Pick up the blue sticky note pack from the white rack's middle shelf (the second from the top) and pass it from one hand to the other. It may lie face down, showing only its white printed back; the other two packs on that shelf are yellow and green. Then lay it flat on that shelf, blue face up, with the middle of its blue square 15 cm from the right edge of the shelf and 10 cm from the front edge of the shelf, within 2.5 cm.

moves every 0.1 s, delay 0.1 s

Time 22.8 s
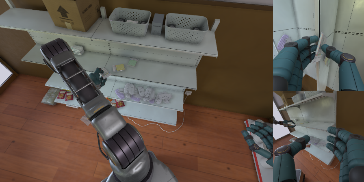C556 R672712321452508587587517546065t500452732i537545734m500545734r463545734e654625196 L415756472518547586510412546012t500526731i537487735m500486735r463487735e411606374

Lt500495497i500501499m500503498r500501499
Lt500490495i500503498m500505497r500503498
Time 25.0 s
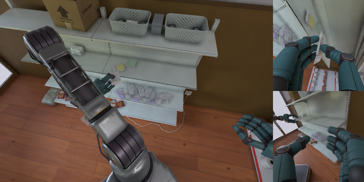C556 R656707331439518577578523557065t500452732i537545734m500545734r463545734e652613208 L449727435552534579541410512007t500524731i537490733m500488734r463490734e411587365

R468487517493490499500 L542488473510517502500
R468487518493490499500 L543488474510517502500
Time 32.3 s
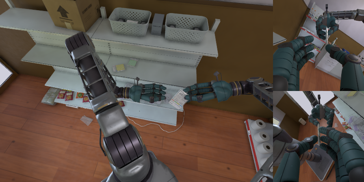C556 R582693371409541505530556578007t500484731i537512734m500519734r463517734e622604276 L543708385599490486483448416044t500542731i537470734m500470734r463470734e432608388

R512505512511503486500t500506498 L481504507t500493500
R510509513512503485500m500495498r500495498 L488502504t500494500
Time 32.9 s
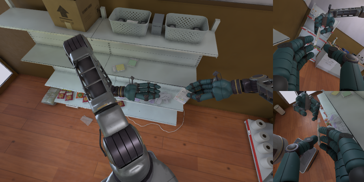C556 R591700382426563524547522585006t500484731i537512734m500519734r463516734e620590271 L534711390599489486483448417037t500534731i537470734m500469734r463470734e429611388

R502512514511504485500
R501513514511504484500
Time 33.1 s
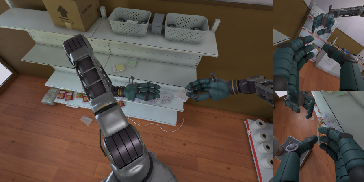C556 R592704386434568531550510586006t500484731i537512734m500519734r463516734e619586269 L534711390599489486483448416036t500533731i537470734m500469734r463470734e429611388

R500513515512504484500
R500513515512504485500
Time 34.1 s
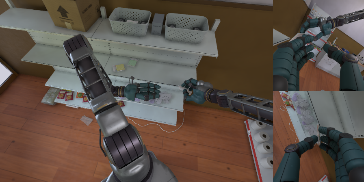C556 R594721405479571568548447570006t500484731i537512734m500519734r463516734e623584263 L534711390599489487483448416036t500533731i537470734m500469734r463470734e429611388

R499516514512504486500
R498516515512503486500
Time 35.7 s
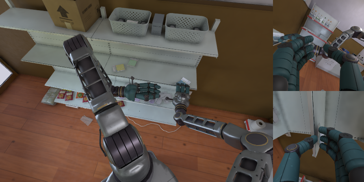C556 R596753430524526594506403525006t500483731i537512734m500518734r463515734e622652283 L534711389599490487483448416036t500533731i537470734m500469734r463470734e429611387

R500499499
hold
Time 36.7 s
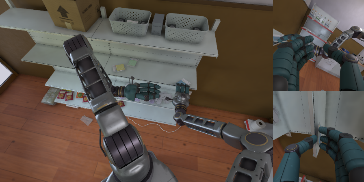C556 R596753430524526593506404526007t500482732i537512734m500518734r463515734e622652283 L534711389599489487483448416036t500533731i537470734m500469734r463470734e429611387

R500501499
R500503498
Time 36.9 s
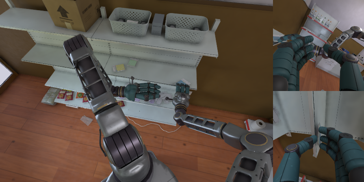C556 R596753430524526593506404526007t500482732i537512734m500518734r463515734e622652283 L534711390599489487483448416036t500533731i537470734m500469734r463470734e429611387

R500504498
R499504498
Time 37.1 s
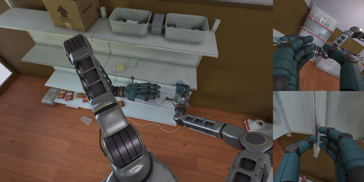C556 R596754430524526594506404525007t500482732i537512734m500518734r463515734e622653283 L534711390599489487483448416036t500533731i537470734m500469734r463470734e429611387

R499504499
R500504499
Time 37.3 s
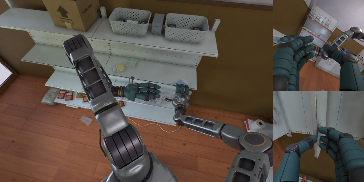C556 R596755430524526594506403525008t500482732i537512734m500518734r463515734e621654283 L534711390599489487483448416036t500533731i537470734m500469734r463470734e429611387

R500503499e500509498
R500503499t500507497m500498499r500498500e500509498
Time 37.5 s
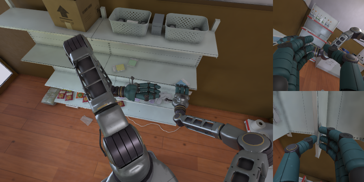C556 R596757430524526594506403525008t500481732i537513734m500517734r463515734e621655284 L534711390599489487483448416036t500533731i537470734m500469734r463470734e429611387

R500504499e497507502
R500498499500500500500t500508497i500496499m500497499
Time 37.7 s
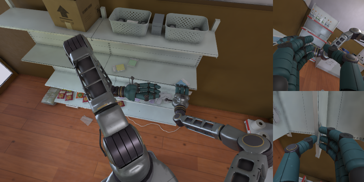C556 R596757431524526594506403525008t500482732i537513734m500518734r463516734e622657283 L534711390599489487483448416036t500533731i537470734m500469734r463470734e429611388

Rt500508497r500496499
R499497499
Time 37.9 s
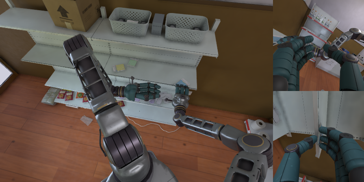C556 R596757430524525594506403524008t500482732i537513734m500518734r463516734e622657283 L534711390599489487483448416036t500533731i537470734m500469734r463470734e429611388

hold
hold
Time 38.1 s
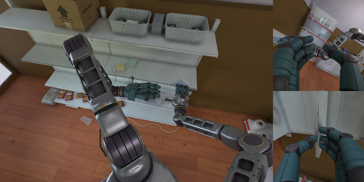C556 R596757430524525594506403525008t500482732i537513735m500518734r463516734e621657283 L534711390599489487483448416036t500533731i537470734m500469734r463470734e429611387

hold
R500498499t500506497m500497499r500498499
R500498502
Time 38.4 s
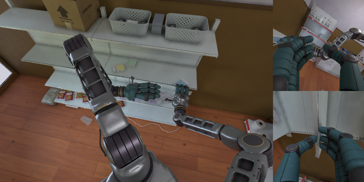C556 R596756430524525594506403525008t500482732i537513735m500518734r463516734e621657283 L534711390599489487483448416036t500533731i537470734m500469734r463470734e429611387

R501498504
R501498505i500497499
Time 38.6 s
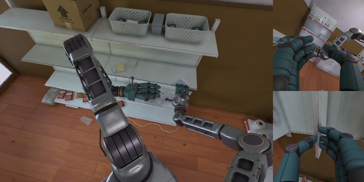C556 R596756431524525594506403525008t500482732i537513735m500518734r463516734e621657283 L534711390599489487483448416036t500533731i537470734m500469734r463470734e429611387

R500498504
R500498504
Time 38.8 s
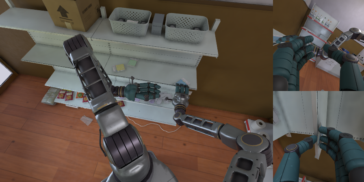C556 R596756432524525594506403525008t500481732i537513734m500518734r463516734e621657284 L534711390599489487483448416036t500533731i537470734m500469734r463470734e429611387

R501498504
R500498499500500500500
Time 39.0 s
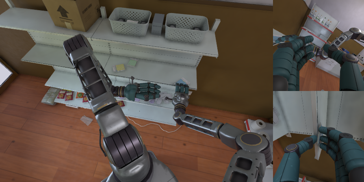C556 R596757433524526594506403525008t500482732i537513735m500518734r463516734e620657284 L534711390599489487483448416036t500533731i537470734m500469734r463470734e429611388

R500498498t500508497i500496498r500497499
hold
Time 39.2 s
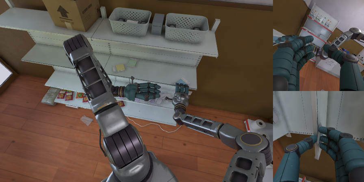C556 R596756433524525594506403525008t500481732i537513734m500518734r463516734e620657284 L534711390599489487483448416036t500533731i537470734m500469734r463470734e429611388

Ri500496499
hold
hold
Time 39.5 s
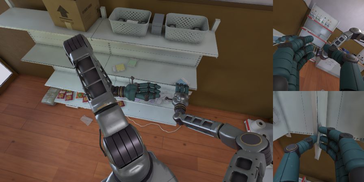C556 R596756433524525594506403525008t500482732i537513734m500518734r463516734e620657284 L534711390599489487483448416036t500533731i537470734m500469734r463470734e429611387

Rt500509497
R501498501i500496498m500497499
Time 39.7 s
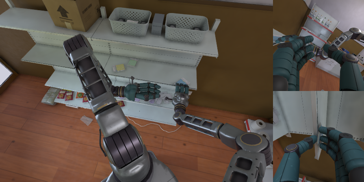C556 R596757433524525594506403525008t500482732i537513735m500518734r463516734e620657284 L534711390599489487483448416036t500533731i537470734m500469734r463470734e429611387

R501498502t500509496
R501498504i500495498
R500498499
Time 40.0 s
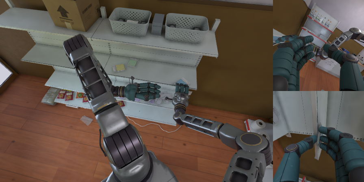C556 R596757433524525594506403525007t500482732i537513734m500518734r463516734e620657285 L534711390599489487483448416036t500533731i537470734m500469734r463470734e429611388

hold
hold
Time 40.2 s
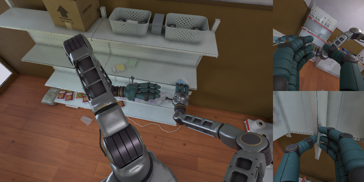C556 R596756433524525594506403525008t500482732i537513734m500518734r463516734e620657284 L534711390599489487483448416036t500533731i537470734m500469734r463470734e429611388

hold
hold
hold
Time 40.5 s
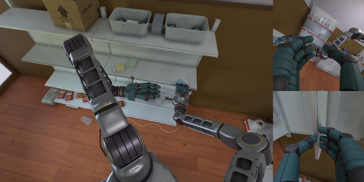C556 R596756433524525594506403524008t500482732i537513734m500518734r463516734e620657284 L534711390599489487483448416036t500533731i537470734m500469734r463470734e429611388

R500498499498499500500t500505498i500498499m500498499r500498499
R500498498t500499500i500499500m500499500r500499500
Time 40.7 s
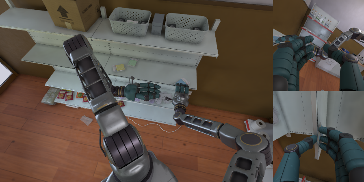C556 R596756433524525594506403525008t500482732i537513734m500518734r463516734e620657284 L534711390599489487483448416036t500533731i537470734m500469734r463470734e429611388

R499499498497500501500i500501500m500501500r500501500
Rt500499500i500502500m500502500r500502500
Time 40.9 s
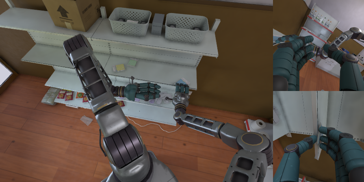C556 R596757433523527593506404526009t500480732i537513735m500518734r463516734e620656284 L534711390599489487483448416036t500533731i537470734m500469734r463470734e429611387

R500500500497500501500t500498500i500503500m500503500r500503500
R501500502t500497500i500503500m500503500r500503500
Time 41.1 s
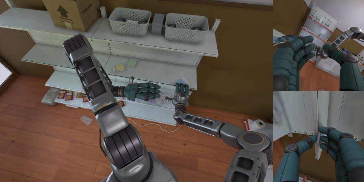C556 R596757433523529593507404528012t500480732i537515735m500520734r463518734e620655285 L534711390599489487483448416036t500533731i537470734m500469734r463470734e429611387

R501500504498500501500t500491500i500512500m500509500r500509500
R501501505497500501500t500486500i500514499m500516500r500516500
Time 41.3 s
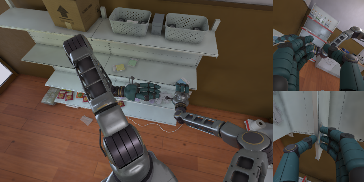C556 R596757434523530593507405529016t500478732i537517735m500522734r463520734e620654285 L534711390599489487483448416036t500533731i537470734m500469734r463470734e429611388

R501500507t500479500i500522499m500521500r500522500
R501500507498500500500t500482499i500516500m500514500r500515500
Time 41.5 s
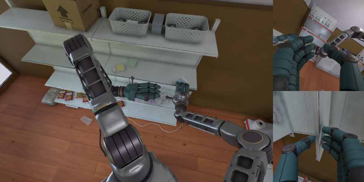C556 R597758435523532592508405531029t500472732i537525734m500529734r463527734e619653286 L534711390599489487483448416036t500533731i537470734m500469734r463470734e429611387

R501500505498500500500t500490500i500509501m500505501r500506501
R502499505498500500500t500497500m500499501
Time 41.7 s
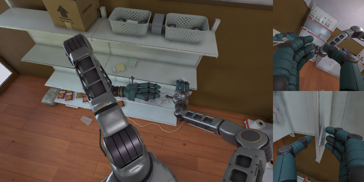C556 R597759436523533592508406532053t500460732i537538734m500542734r463540734e618653287 L534711389599489487483448416036t500533731i537470734m500469734r463470734e429611387

R502501504497500501500r500499500
R501502504m500498500
